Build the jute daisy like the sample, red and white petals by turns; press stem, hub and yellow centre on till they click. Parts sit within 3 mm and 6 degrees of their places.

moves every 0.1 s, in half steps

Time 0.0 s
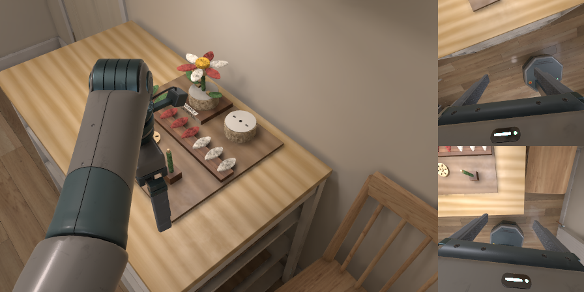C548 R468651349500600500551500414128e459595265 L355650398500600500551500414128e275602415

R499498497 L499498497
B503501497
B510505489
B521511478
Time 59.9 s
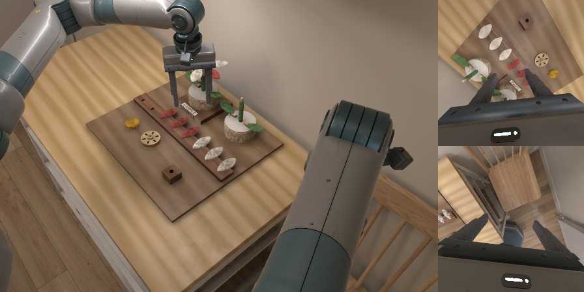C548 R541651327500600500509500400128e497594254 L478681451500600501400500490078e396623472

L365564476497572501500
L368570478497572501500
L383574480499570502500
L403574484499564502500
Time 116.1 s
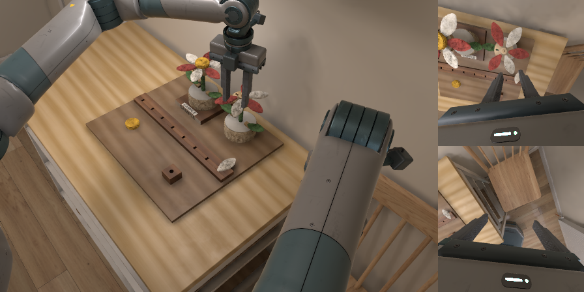C548 R541651327500600500509500400128e497594254 L510671438500600501587500450044e429612462

L466578384497532501500
L473598402497532501500e517530496
L481616421497532501500e522536494
L491620444497530501500e522540494
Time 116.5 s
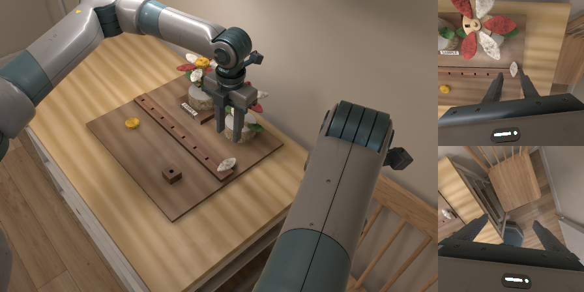C548 R541651327500600500509500400128e497594255 L506687423500600500576500435044e430616462

L495614465498528499500e519542495
L499594482498524499500
L500568494500518500500
L501540498500512500500
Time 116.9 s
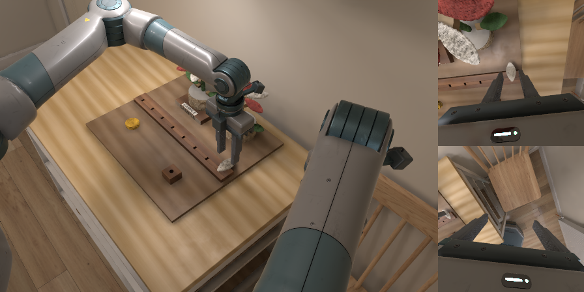C548 R541651327500600500509500400128e497594254 L507703420500600500567500426044e433622461

L501518498
hold
L498500499
hold
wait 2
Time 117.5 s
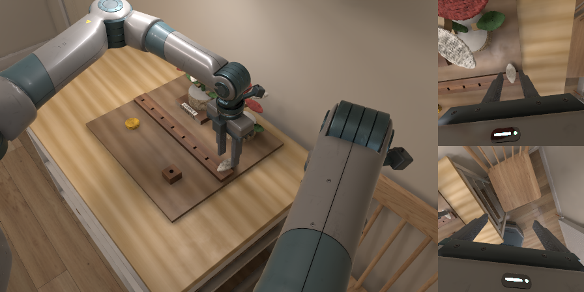C548 R541651327500600500509500400128e497594254 L507704420500600500566500425044e433623461

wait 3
L499510497
L497522497
L497530497
L497528497
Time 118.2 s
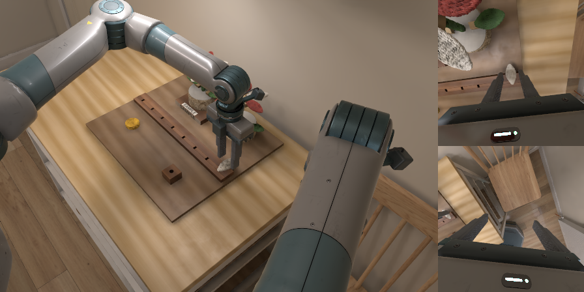C548 R541651327500600500509500400128e497594254 L507707420500600500566500425044e433625461

L499520497
L499512497
hold
L499500497501500498476
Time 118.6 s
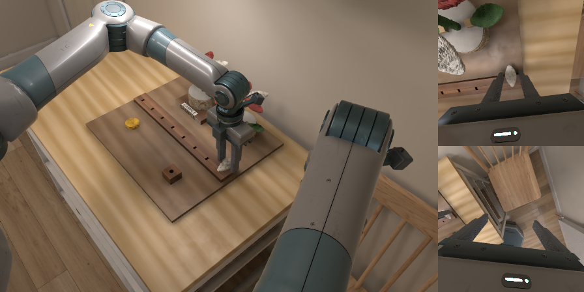C548 R541651327500600500509500400128e497594254 L507710420500600500566500425044e434626461

hold
hold
hold
L498496499
L498488499
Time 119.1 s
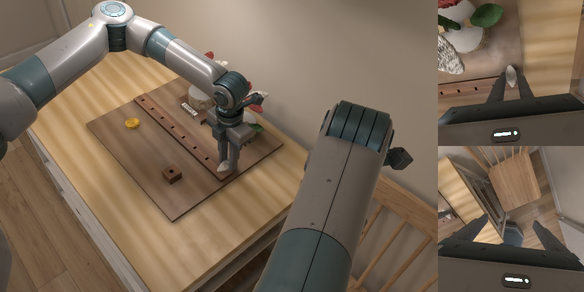C548 R541651327500600500509500400128e497594254 L507710420500600500566500425030e433626461

L498478499
L498460499
L495446496
L485430489500490500500e496472500
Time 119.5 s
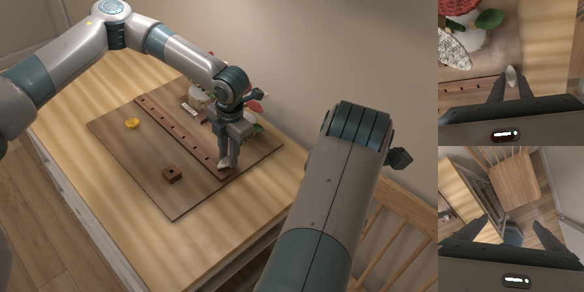C548 R541651327500600500509500400128e497594254 L507706420500600500566500425030e433624461

L473418487500476500500e488466504
L465398496499454502500
L465382511499434502500
L472378541499420502500
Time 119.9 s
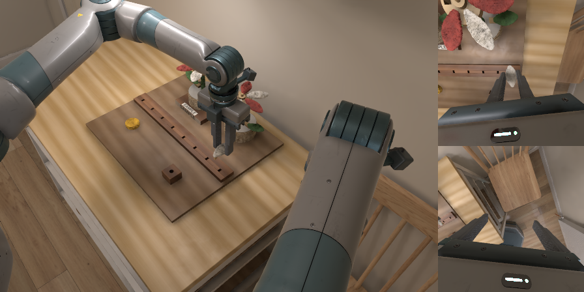C548 R541651327500600500509500400128e497594254 L502690419501600500580499440030e428618463

L481384566499414502500
L495398591500412500500
L505412608502412501500e476472505
L514428618502412501500
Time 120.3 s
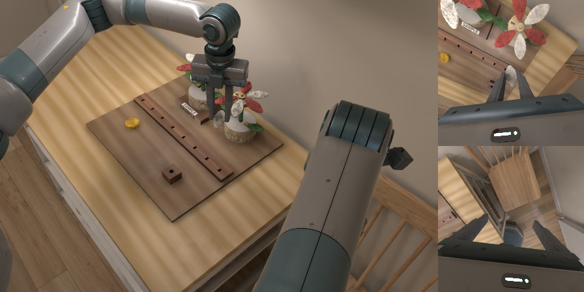C548 R541651327500600500509500400128e497594255 L501673433500600499599500485030e422614465

L519444627502412501500
L522466630502412501500
L524488631502414501500
L522514613503418499500
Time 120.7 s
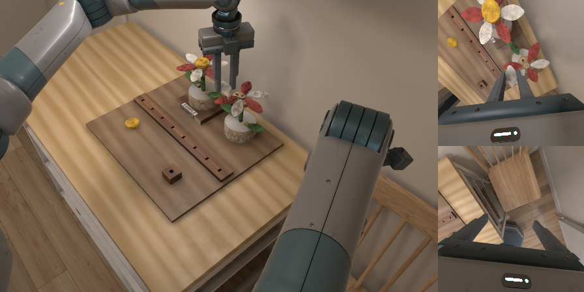C548 R541651327500600500509500400128e497594254 L505666454499600498594501535030e421612465

L520536588503426499500
L512542555504444500500
L506538528503462499500
L502522510503478499500
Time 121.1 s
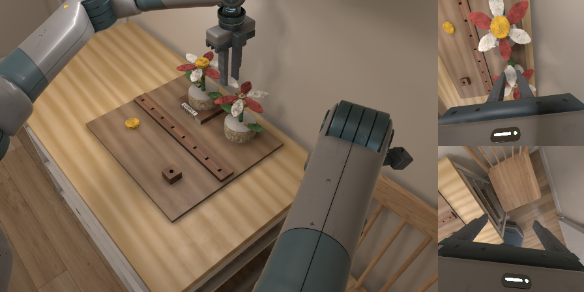C548 R541651327500600500509500400128e497594254 L507672465500600499576501565030e422614465

hold
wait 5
L497498497
hold
hold
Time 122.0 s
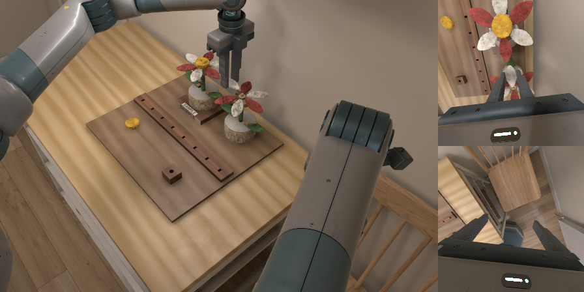C548 R541651327500600500509500400128e497594254 L507674466500600500573500569030e422615465

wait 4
L498500499e503494497
L499504497500498500500
L499508497
L499510497
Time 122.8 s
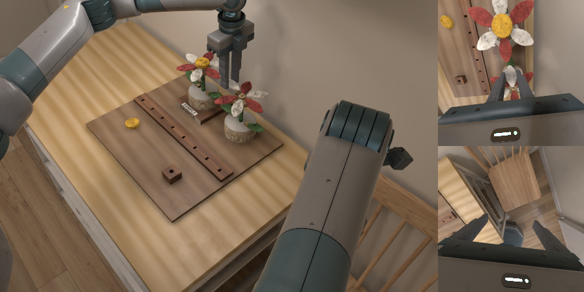C548 R541651327500600500509500400128e497594254 L508675466500600500572500569030e422615465

L497512497500498500500
L496512498
L496512498
L498512499
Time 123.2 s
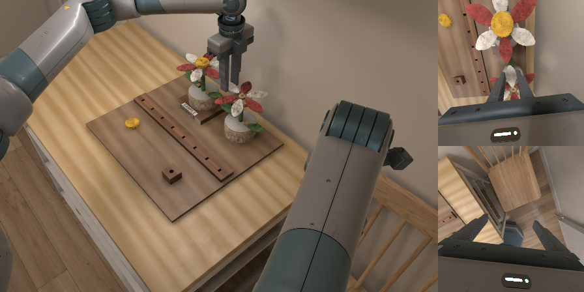C548 R541651327500600500509500400128e497594254 L507677466500600500572500570030e422615465

L499512497
L499508497
hold
hold
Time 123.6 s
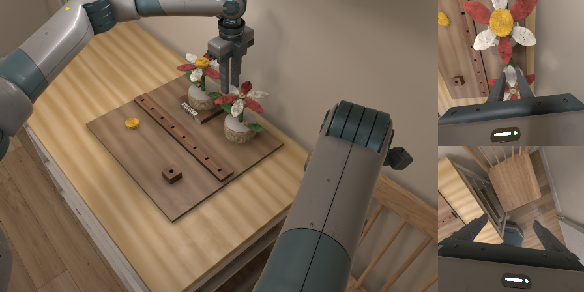C548 R541651327500600500509500400128e497594254 L508679466500600500572500570030e422616465

hold
L496498498500500500510
L496498498500500500509
L496494498
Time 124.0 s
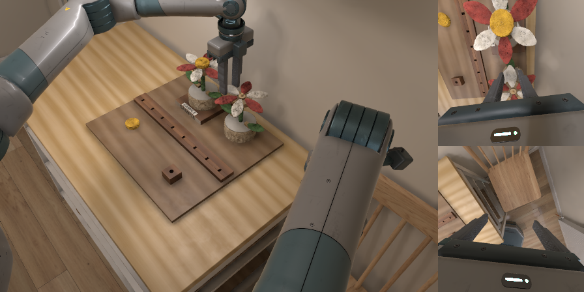C548 R541651327500600500509500400128e497594254 L507680466500600500572500570039e422616465

L499476497
L494454498500502500500
L476434496500506500500
L450426496500514500500
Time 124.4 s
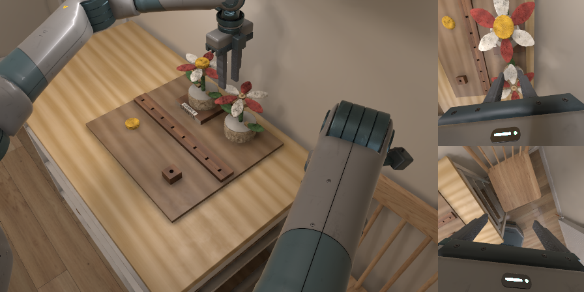C548 R541651327500600500509500400128e497594254 L506673466500600499573500568039e421615465

L407436494500528500500
L373452493500540500521
L350476492500548500500
L339494492500550500500
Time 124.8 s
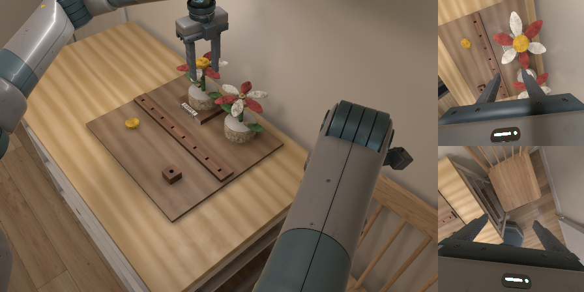C548 R541651327500600500509500400128e497594254 L486666465501600500586499551060e406617470

L337514491499552502500
L340528490499552502500
L342544489499552502500
L346556490499552502500e360566492
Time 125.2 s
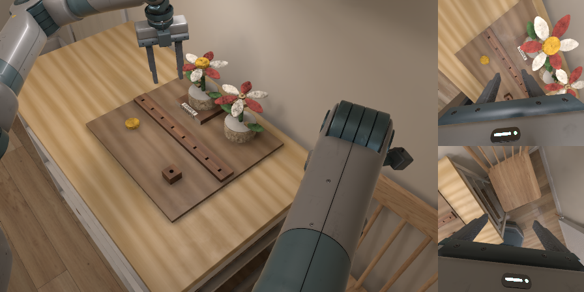C548 R541651327500600500509500400128e497595254 L461671464501600500597499524060e382626473

L354572491499554502500e366572483
L365588492499554502500
L383608490499552502500
L402622492499552502500e393552466
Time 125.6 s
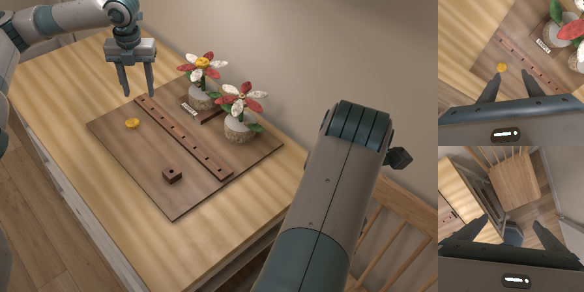C548 R541651327500600500509500400128e497595255 L439686463501600500600499495060e359637469

L427620493499548502500e419538471
L453608493500544500500e446526478
L474582496500534500500
L488556497500524500500
